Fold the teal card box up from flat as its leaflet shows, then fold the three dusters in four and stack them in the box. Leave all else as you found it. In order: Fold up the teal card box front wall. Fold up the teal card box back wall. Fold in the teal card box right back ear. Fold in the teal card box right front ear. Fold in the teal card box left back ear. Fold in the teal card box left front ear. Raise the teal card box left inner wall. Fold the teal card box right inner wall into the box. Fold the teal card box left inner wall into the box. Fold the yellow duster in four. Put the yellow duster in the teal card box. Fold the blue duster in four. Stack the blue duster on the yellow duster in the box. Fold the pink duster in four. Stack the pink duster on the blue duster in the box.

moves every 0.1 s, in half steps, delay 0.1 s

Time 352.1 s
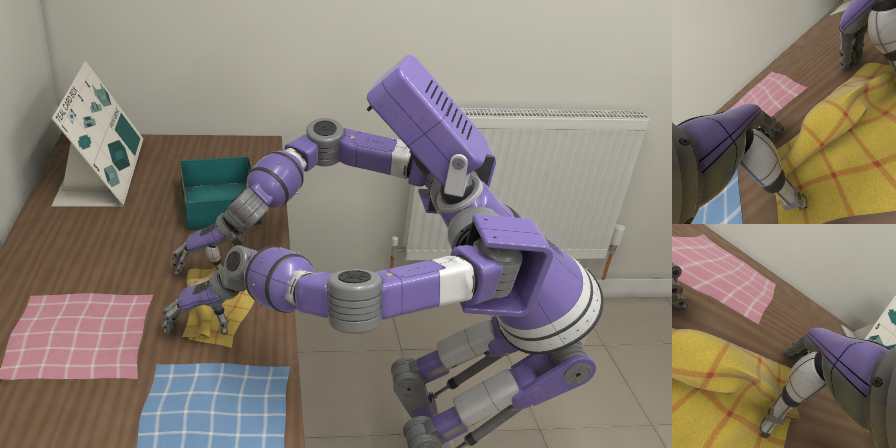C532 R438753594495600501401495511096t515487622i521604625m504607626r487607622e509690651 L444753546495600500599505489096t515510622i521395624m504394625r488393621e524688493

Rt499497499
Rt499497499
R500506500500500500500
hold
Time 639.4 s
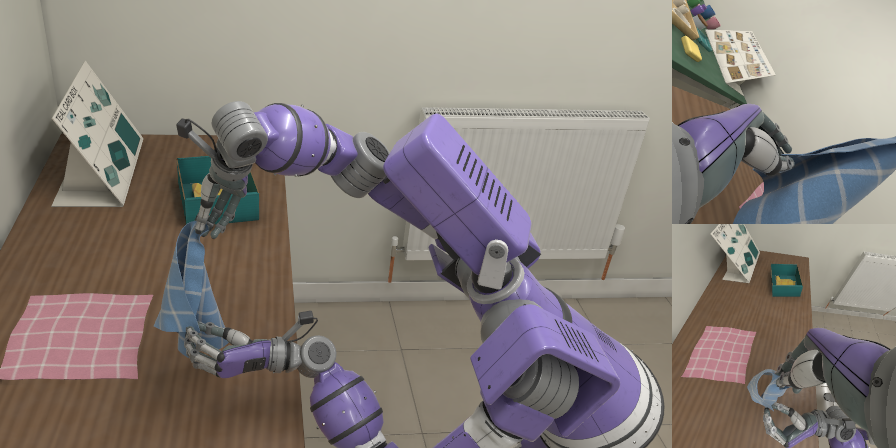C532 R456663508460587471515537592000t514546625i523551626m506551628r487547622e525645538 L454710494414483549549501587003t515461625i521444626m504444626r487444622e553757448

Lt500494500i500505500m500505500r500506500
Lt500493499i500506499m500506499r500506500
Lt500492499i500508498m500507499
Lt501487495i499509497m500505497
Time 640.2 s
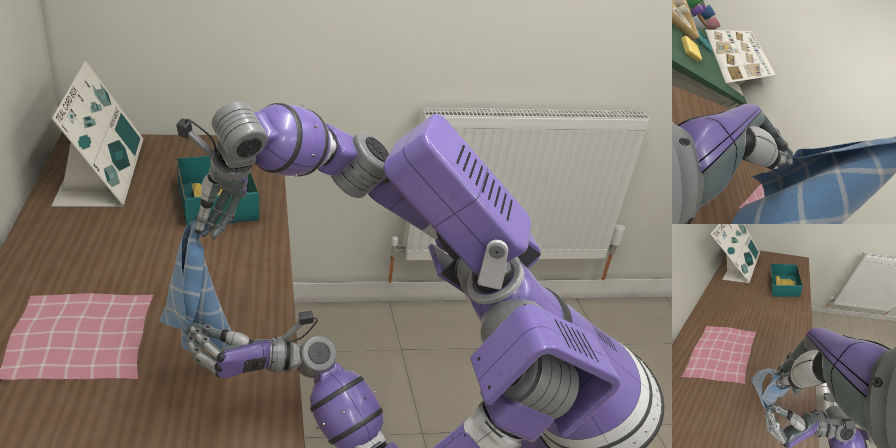C532 R456663508460587471515537592000t514546625i523551626m506551628r487547622e525645538 L454710494414483549549501587000t516457626i521450626m507448627r487453622e553757448

hold
hold
hold
hold
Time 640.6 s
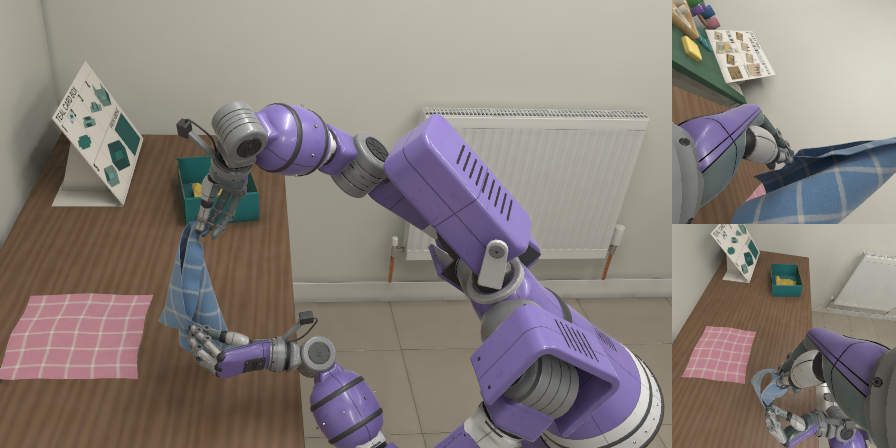C532 R456663508460587471515537592000t514546625i523551626m506551628r487547622e525645538 L454710494414483549549501587000t516457626i522450626m508450627r487453622e553757448

hold
hold
hold
hold
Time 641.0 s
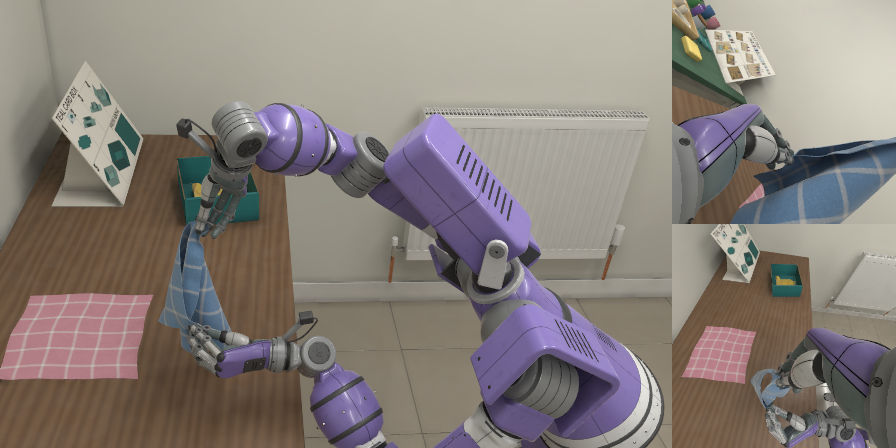C532 R456663508460587471515537592000t514546625i523551626m506551628r487547622e525645538 L454710494414483549549501587000t516457626i522450626m508450627r487453622e553757448

R502500501503494500500 L500498497498504499500
R503500502504486498500 L503496492498506496500
R505500504506478499500e505490526 L505494486496508495500
R506500505508472499500 L506494482495512494500
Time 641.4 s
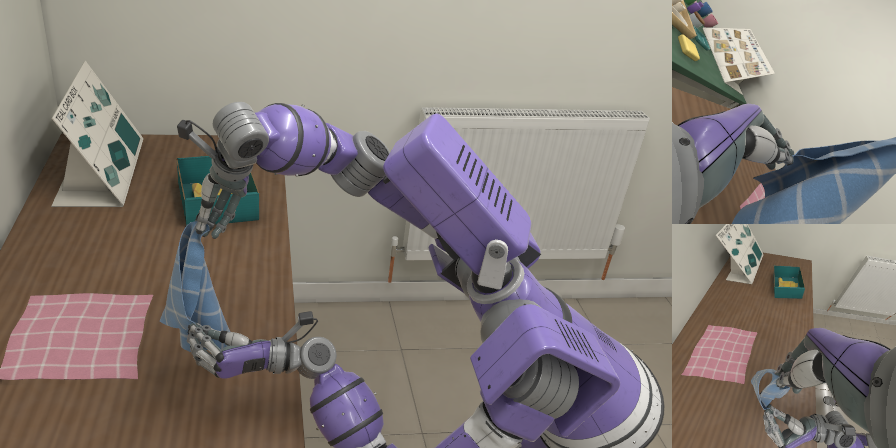C532 R456663509463588470509535593000t514546625i523551626m506551628r487547622e525644541 L455710493415485551552501586000t516457626i522450626m508450627r487453622e553756444

R508500506510470500500 L507492480495514494500
R508500503508468499500 L509492482495514494500
R508500503510468497500 L509492484493512492500
R509500504510468497500 L510492483493512492500
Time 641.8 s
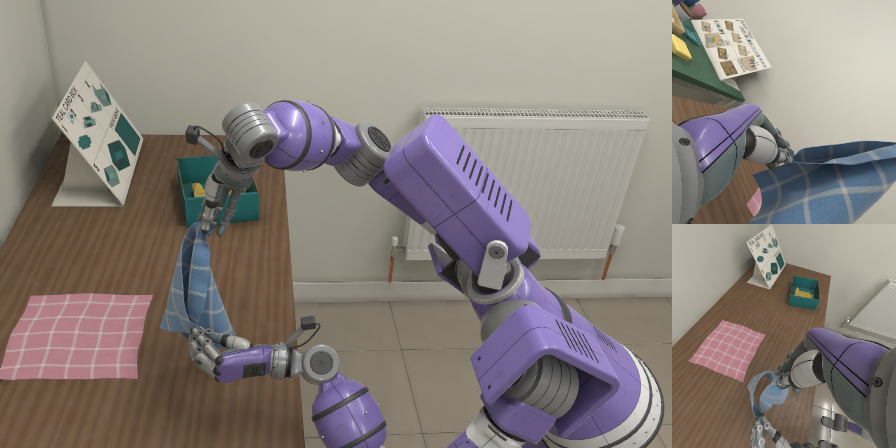C532 R458663509469590469491530595000t514546625i523551626m506551628r487547622e526643546 L456709490420490558559501581000t516457626i522450626m508450627r487453622e552755438

R509500504508470499500 L510492483496514492500
R509500504508470499500 L510492483496514492500
R508500503511468498500 L510490483493512492500
R508500503511468498500e509492524 L510490483493512492500
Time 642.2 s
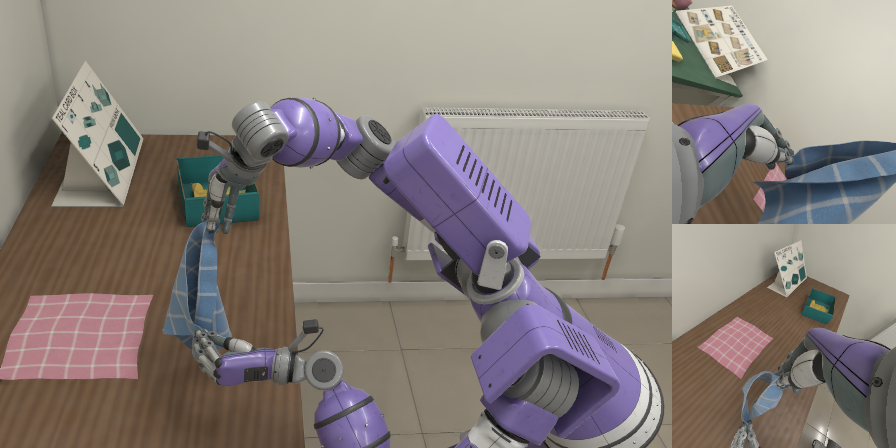C532 R460663510477592469470523593000t514546625i523550626m505551628r487547622e526642552 L459707487425496566566500575000t516457626i522450626m508450627r487453622e552752429

R509500504508468499500 L512490484493514492500
R511500506507468500500 L512490484493514492500
R511502506509468502500 L512490484492514494500e498466446
R509502504508468503500 L514488485492514494500
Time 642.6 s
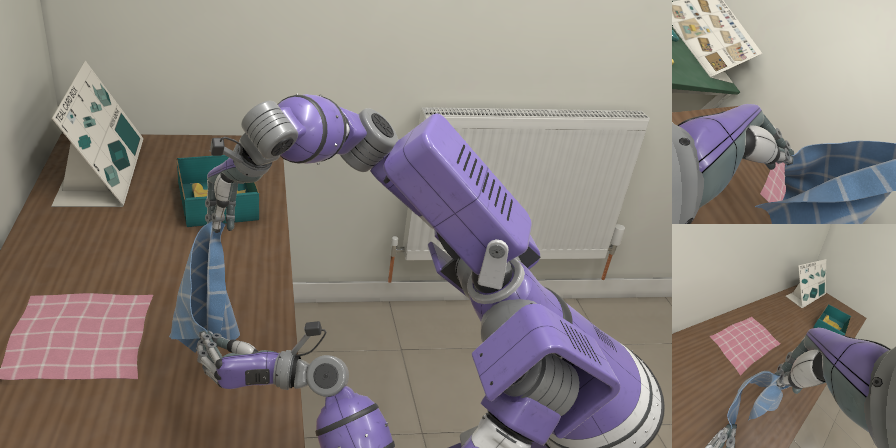C532 R462664511485595471450517585000t514547624i523551626m505551628r487547622e527641557 L461705484431504573573500569000t516457626i522450626m508450627r487453622e552747419

R512502504506468505500 L514488485490514493500
R512504504505468504500 L515488486490516493500
R512504504506468502500 L515488486489516494500
R512506504508468503500e496520535 L516488485489514494500
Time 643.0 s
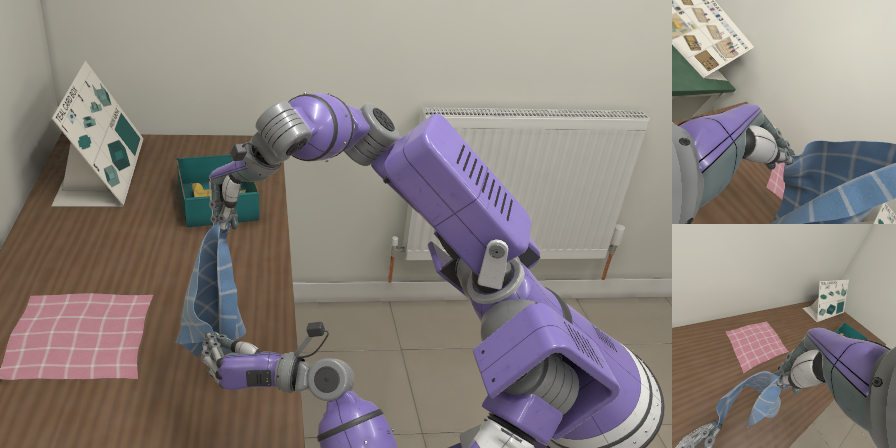C532 R465664512489596473429511569000t514547624i523551626m505551628r487547622e529643567 L465703481441513580580501559000t516457625i522450626m508450626r487453622e552738406

R514506505506470505500e495522534 L515488486490514493500
R514506505505468504500e495524534 L517488488490514493500
R514504505505468504500e494524531 L518488486489514494500
R514506505508468503500e497522530 L520486487489514494500
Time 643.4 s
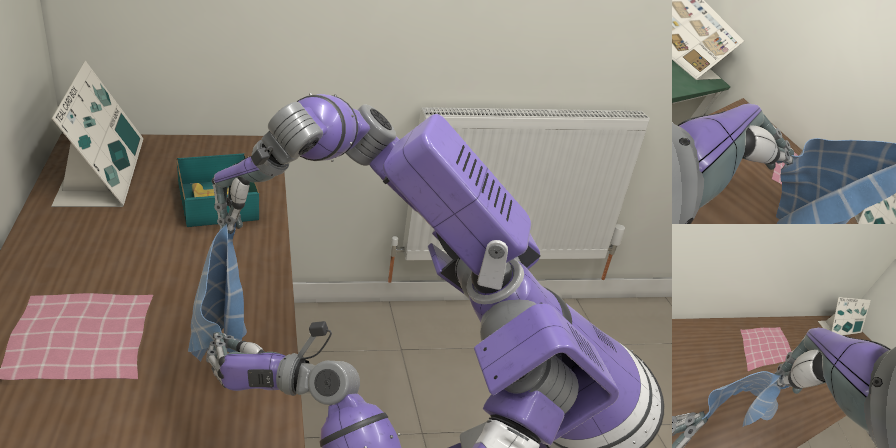C532 R468665513492597476414506552000t514547624i523551626m505552628r487547622e528648574 L469701478450521584586501551000t516457625i522449626m508450626r487453622e553730398

R515506504508468503500 L520486487490514493500
R515508504506468505500 L520486487492514494500
R512506504505474504500 L516488489494512495500
R508504503503482502500e498516516 L512492494495510496500
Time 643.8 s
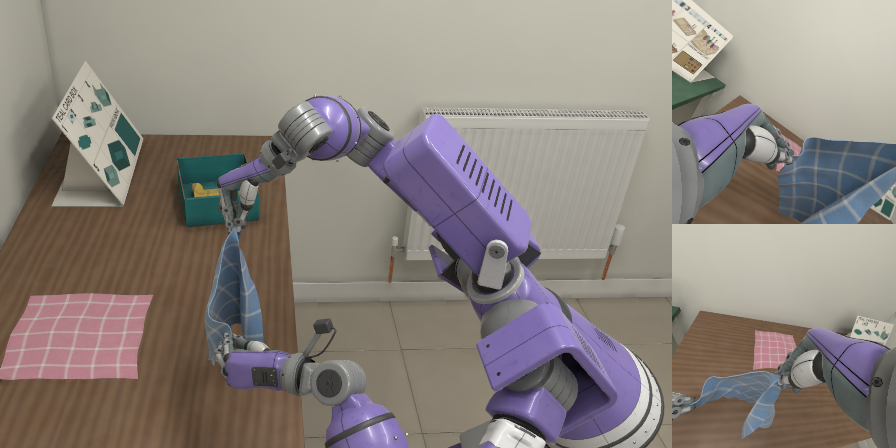C532 R471667514494598479406501533000t514547624i523550626m505552628r487547622e528650578 L473699476458528586590500544000t516457625i522449626m508450626r487453622e555724393

L505496496
R500502500500496500500 L501500498498502499500
hold
hold
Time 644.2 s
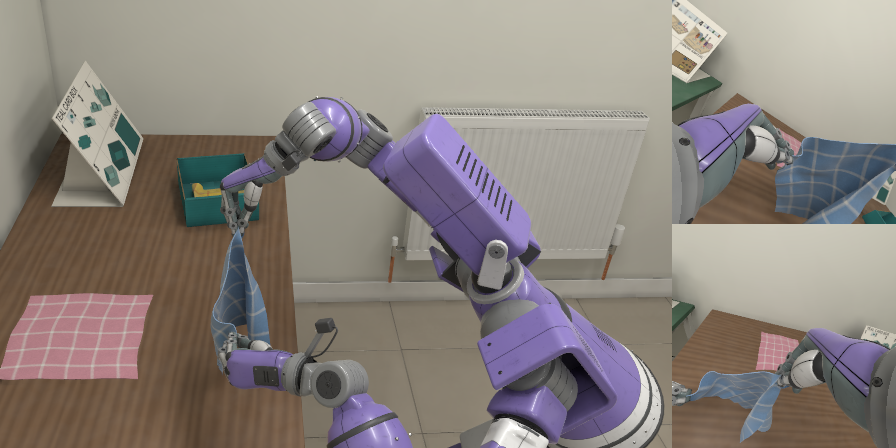C532 R472667515494598480403500525000t514547624i523550626m506552628r487547622e528652581 L474698475462531588592500540000t516457625i522449626m508450626r487453622e556721391

hold
hold
hold
hold
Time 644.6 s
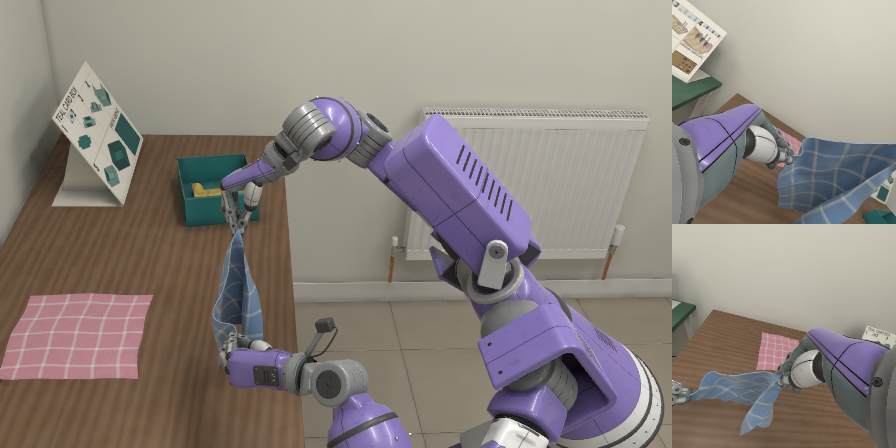C532 R472667515495598480403500525000t514547624i523550626m506552628r487547622e528652580 L474698475462531587592500540000t516457625i522449626m508450626r487453622e556721391

hold
hold
hold
hold
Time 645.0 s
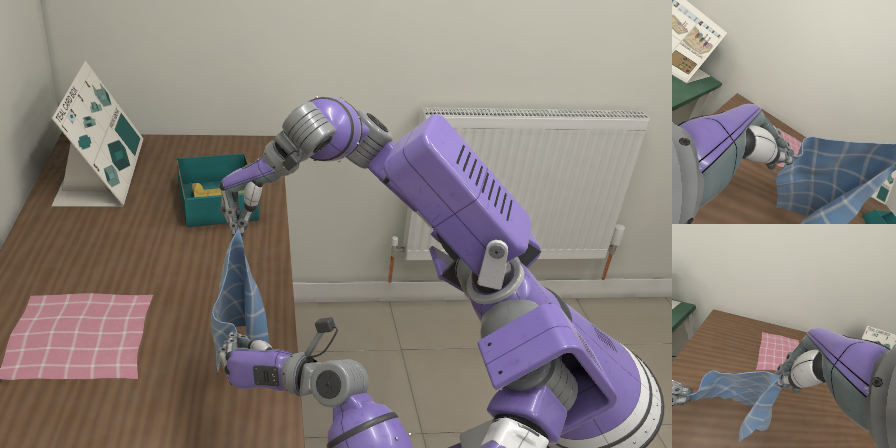C532 R472667515495598480403500525000t514547624i523550626m506552628r487547622e528652580 L474698475462531587592500540000t516457625i522449626m508450626r487453622e556721391

hold
hold
hold
hold
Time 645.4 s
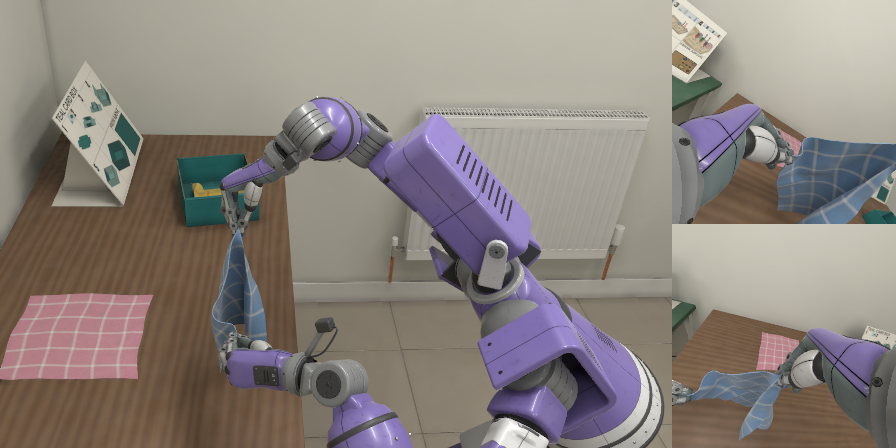C532 R472667515495598480403500525000t514547624i523550626m506552628r487547622e528652580 L474698475462531587592500540000t516457625i522449626m508450626r487453622e556721391

hold
hold
hold
hold
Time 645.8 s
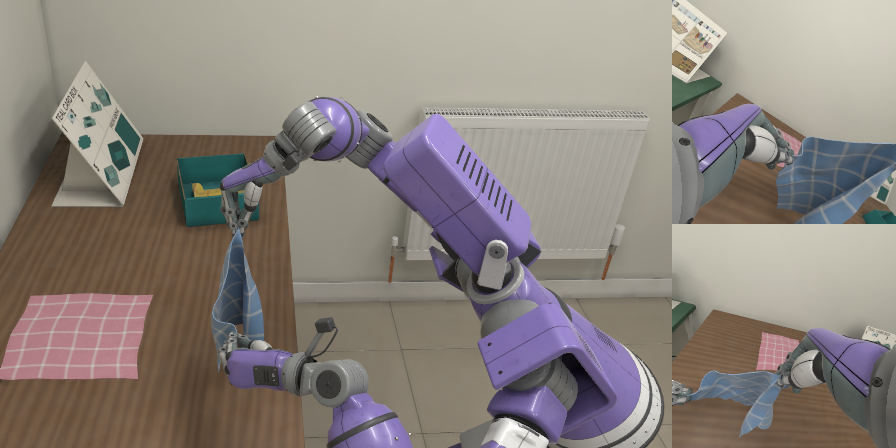C532 R472667515495598480403500525000t514547624i523550626m506552628r487547622e528652580 L474698475462531587592500540000t516457625i522449626m508450626r487453622e556721391

hold
hold
hold
hold
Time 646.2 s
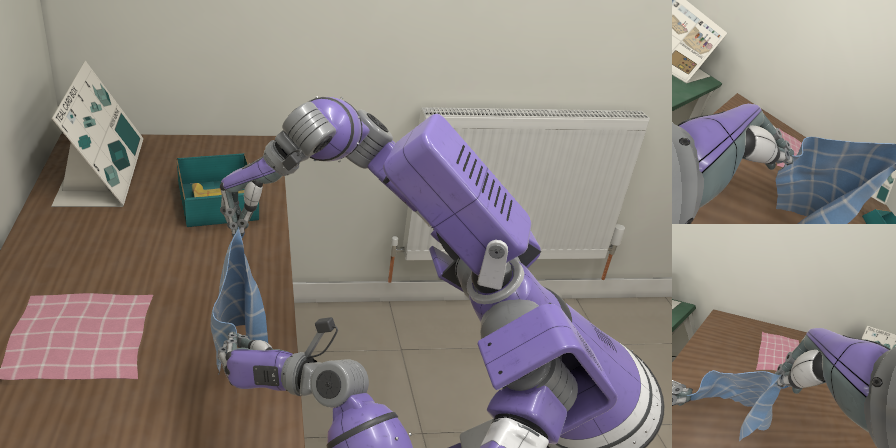C532 R472667515495598480403500525000t514547624i523550626m506552628r487547622e528652580 L474698475462531587592500540000t516457625i522449626m508450626r487453622e556721391

hold
hold
hold
hold
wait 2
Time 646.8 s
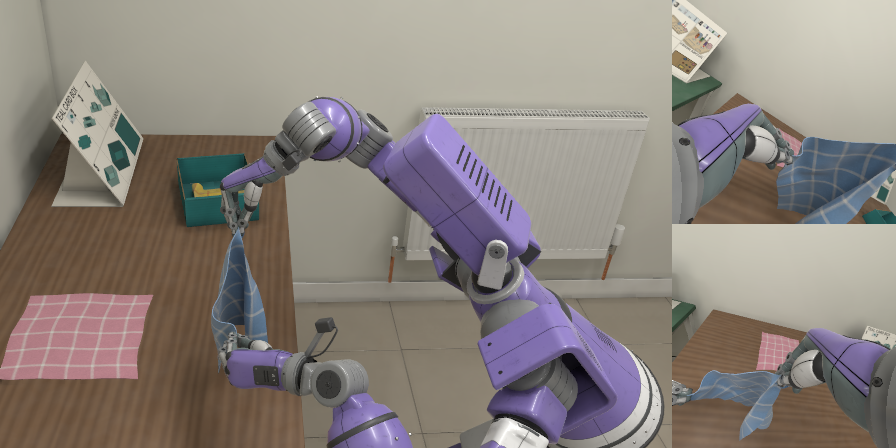C532 R472667515495598480403500525000t514547624i523550626m506552628r487547622e528652580 L474698475462531587592500540000t516457625i522449626m508450626r487453622e556721391

hold
hold
hold
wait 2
R504500501501494498500 L505494496496502499500
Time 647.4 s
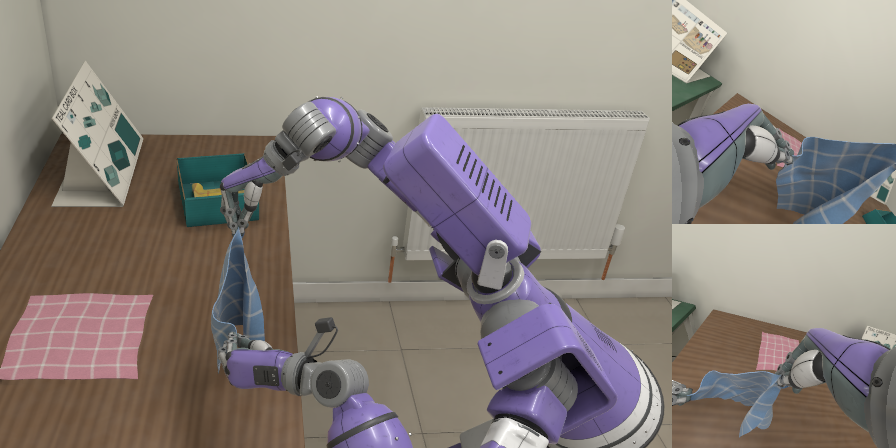C532 R472667515495598480403500525000t514547624i523550626m506552628r487547622e528652580 L474698475462531587592500540000t516457625i522449626m508450626r487453622e556721391

R508502503503488500500 L509490492494504498500
R512506507503482500500 L514484488490508497500
R515508506504476501500 L518480483486510495500
R517510508504474501500 L520476483485510496500
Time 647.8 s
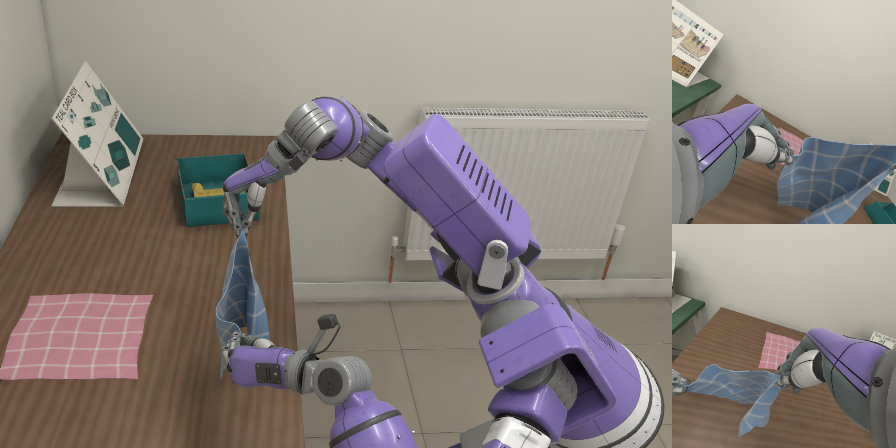C532 R474668516497598482401499513000t514547624i523550626m506552628r487547622e528654584 L477695473467537587594500535000t516457625i522449626m508450626r487453622e557715388

R518512506504472498500 L520478483485510496500
R518512506504472498500e496530519 L520478483485512496500
R518512506503474500500e494532518 L520478483486512495500
R518514506504474501500e500522517 L519480482486510495500
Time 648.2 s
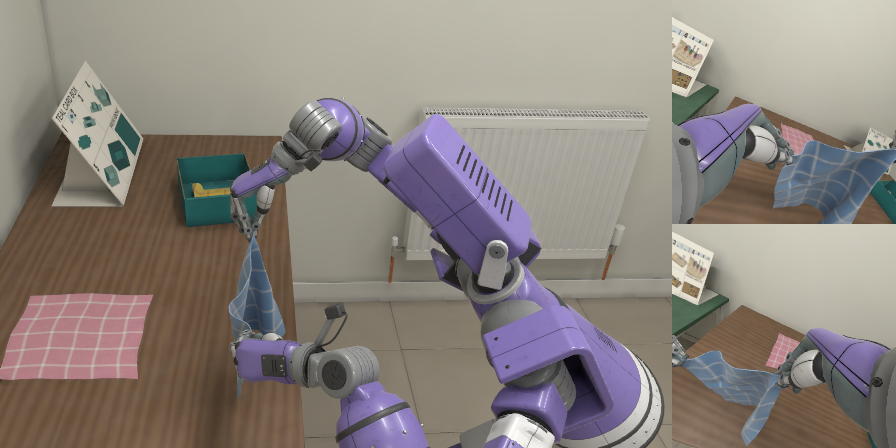C532 R478671517500599484400500496000t514547624i523550626m506552628r487547622e528658587 L481691469474546585596501529000t516457625i522449626m508450626r487453622e558710385

R518514506506474499500 L520478483484510495500
R518516506506472499500 L522478484481512496500
R516518505503474500500 L521478486481512496500
R519520504502474501500 L521478486478510496500
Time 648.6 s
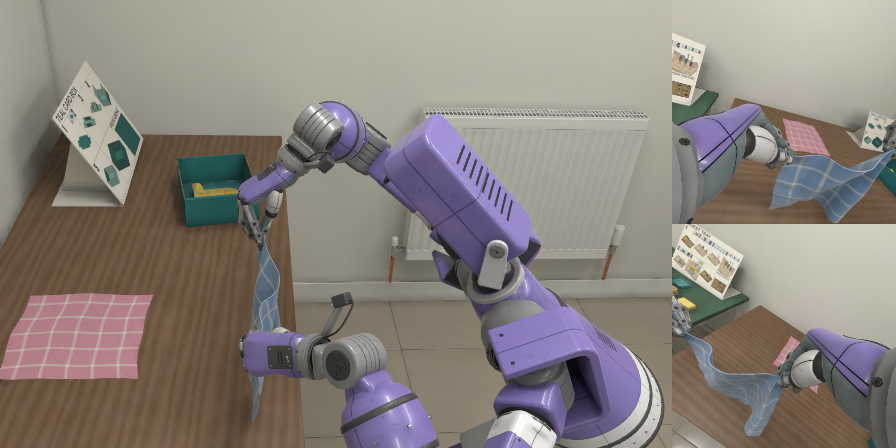C532 R482674518503599488403500475000t513548624i523550626m506552628r487547622e529663592 L487687465483558580598501520000t516457625i522449626m508450626r487453622e559703383

R521520506504472501500 L521476486478510496500
R519520504504472501500 L521478486480512497500
R518522503503474500500 L521480486480512497500
R515520504502478501500t506531484 L517484488482510497500
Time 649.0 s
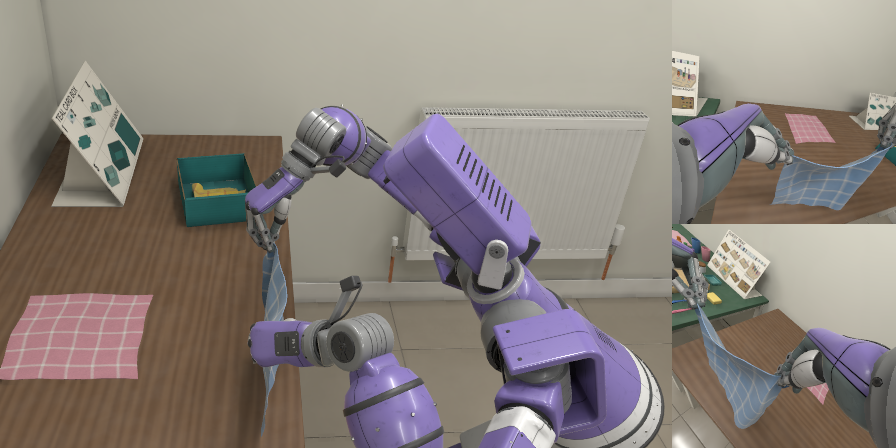C532 R486679519504600492410500456000t513548624i523550626m506553628r487547622e530668596 L492683462491570571599501512000t516456625i522449626m508450626r487453622e557697384

R513516502502484501500 L513488492487506498500
hold
L501496498
R500500500 L498498499498500499500
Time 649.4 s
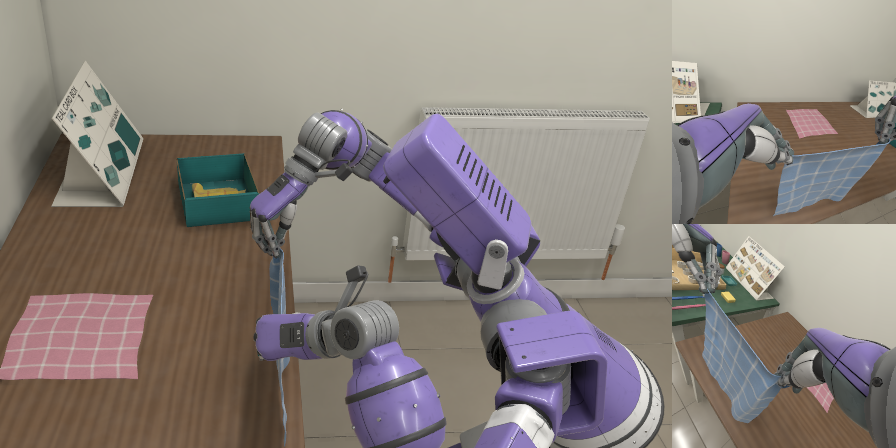C532 R488681520504600493413500450000t513548624i523550626m506553628r487547622e531669597 L493681461493574567600500510000t516456625i522449626m508450626r487453622e556695384

L500500500
R500500500500498500500
R500500500
hold
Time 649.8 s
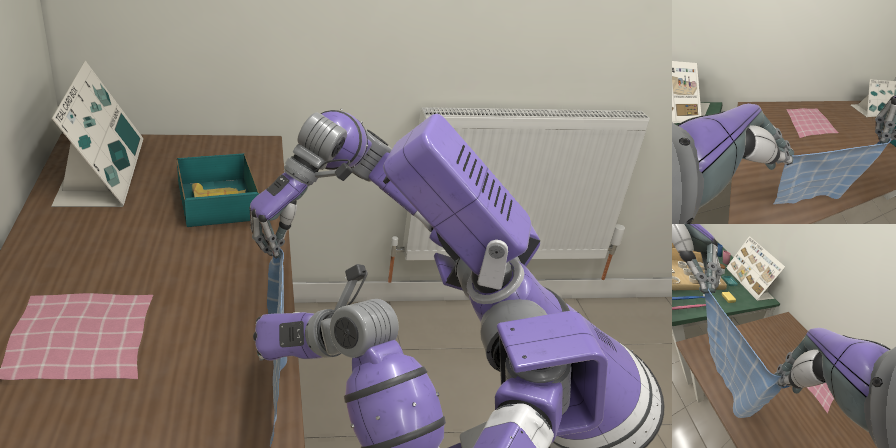C532 R488681520504600493414500449000t513548624i523550626m506553628r487547622e531669597 L493681461494575566600500510000t516456625i522449626m508450626r487453622e555695384

hold
hold
hold
hold
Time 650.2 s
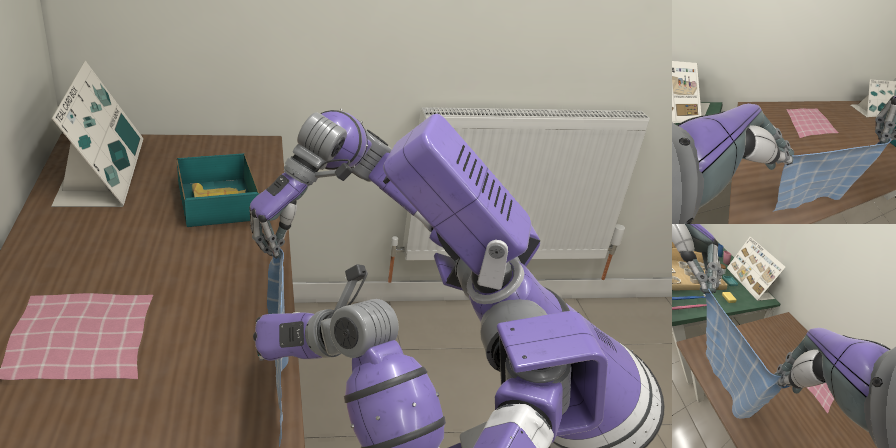C532 R488681520504600493414500449000t513548624i523550626m506553628r487547622e531669597 L493681461494575566600500510000t516456625i522449626m508450626r487453622e555695384

hold
hold
hold
hold
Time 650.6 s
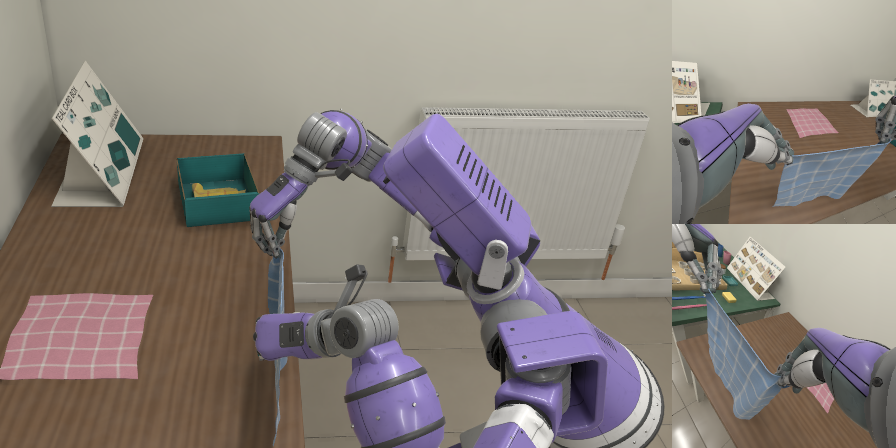C532 R488681520504600493414500449000t513548624i523550626m506553628r487547622e531669597 L493681461494575566600500510000t516456625i522449626m508450626r487453622e555695384

hold
hold
hold
hold
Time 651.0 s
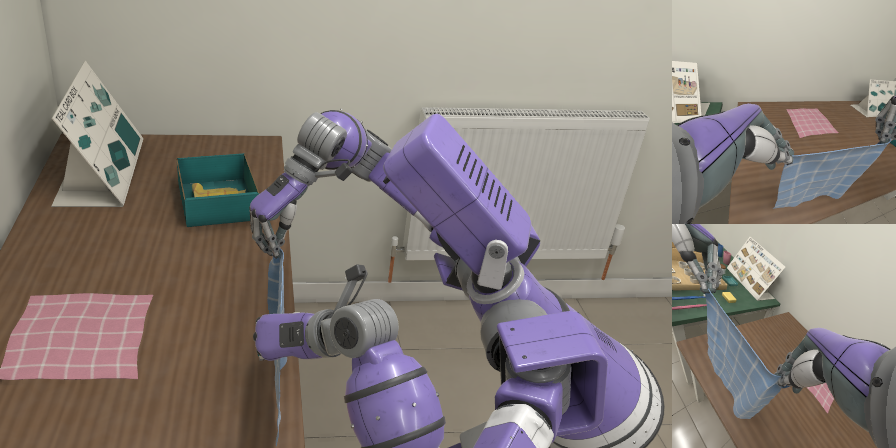C532 R488681520504600493414500449000t513548624i523550626m506553628r487547622e531669597 L493681461494575566600500510000t516456625i522449626m508450626r487453622e555695384

hold
R500500500500502500500
R500506500500506500500 L498506499e509496494
R499514502498514499500 L498514499e509502494
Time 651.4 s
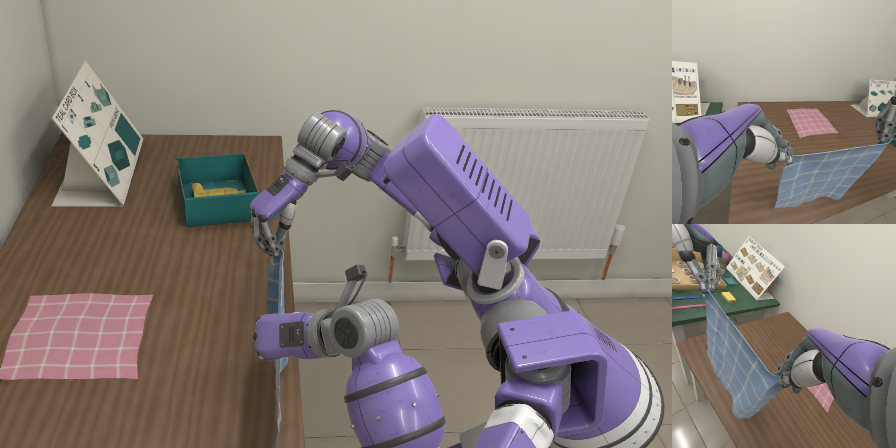C532 R488681520504600493413500451000t513548624i523550626m506553628r487547622e531669597 L493682461494575566600500510000t516456625i522449626m508450626r487453622e556695384

R497524500497522498500e505502506 L498524499e512510494
R494530501496528499500e505502506 L496530499
R493530500496530499500 L491530498502500501500
R492532501497532498500 L491532498
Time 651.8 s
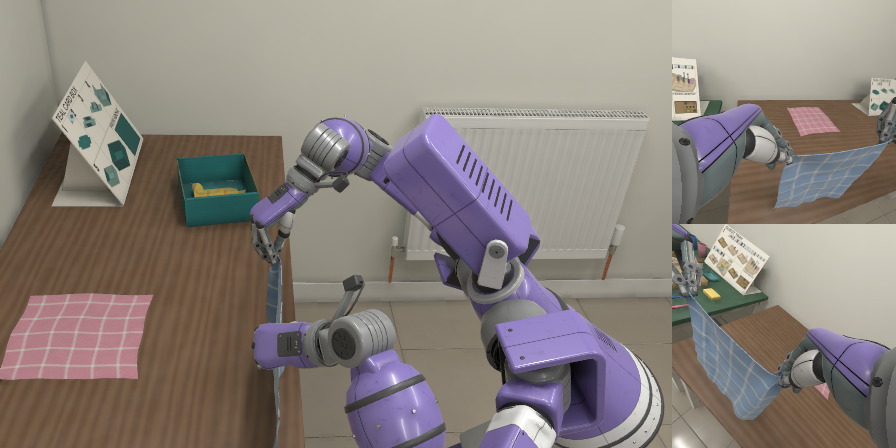C532 R487687520504599489405500468000t513548624i523550626m506553628r487547622e531670598 L492687460493574567600500510000t516456625i522449626m508450626r487453622e558697383

R487532500497526498500 L488530499
R484532498497518498500 L484530498500500497500
R477530498500510497500 L477530498
R470528497501506496500 L470530497501500496500
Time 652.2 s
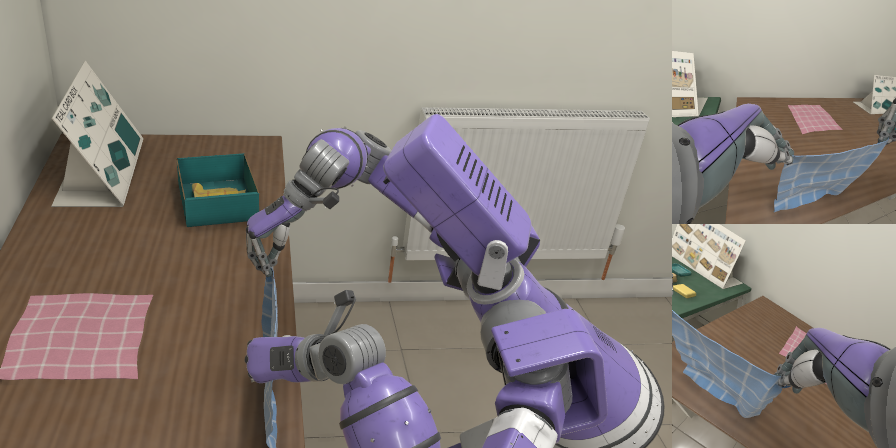C532 R483693519504599487402501482000t513548624i523550626m506553629r487547622e530672597 L489693460494574567600499510000t516456625i522449626m508450626r487453622e558700383

R464528498501504496500 L465530496
R461528498501506498500 L461528496500500497500
R460530497501506498500 L458528496500500497500
R458528496500504497500 L458528496500500497500
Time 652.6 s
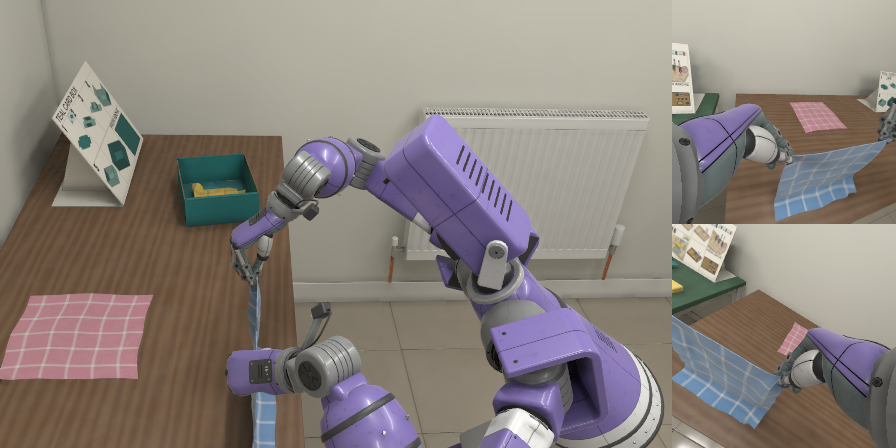C532 R476699519506599487401504485000t513548624i523550626m506553629r487547622e527675594 L481700459496574567600496509000t516456625i522449626m508450626r487453622e555703386

R461528496500504497500e488506486 L460528497500500497500
R462528497501504498500 L462528497500500497500
R465528496501504498500 L467528498501500498500
R467530498500504497500 L467530498502500497500
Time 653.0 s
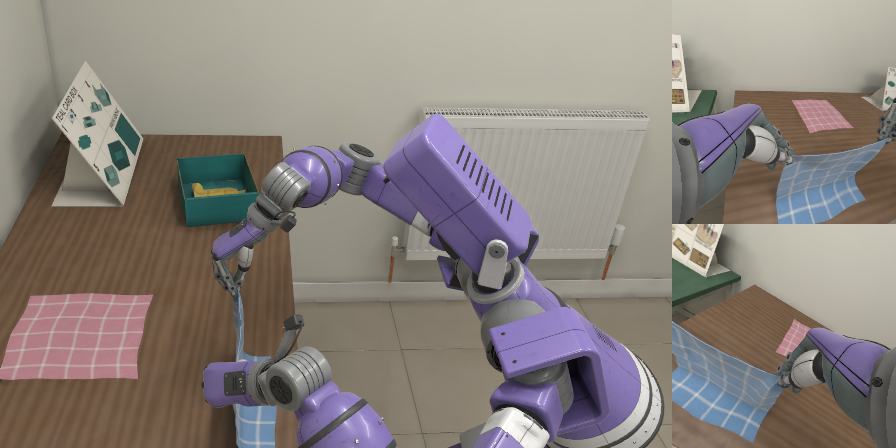C532 R468705518508599488401506488000t513548624i523550626m506553629r487547622e524676591 L473705459498574567599494509000t516456625i522449626m508450626r487453622e551706388

R465530496500502497500 L465532496501498496500
R466530495500502497500 L467530498
R468532496 L468530496500500497500
R470530497501502498500 L468530496
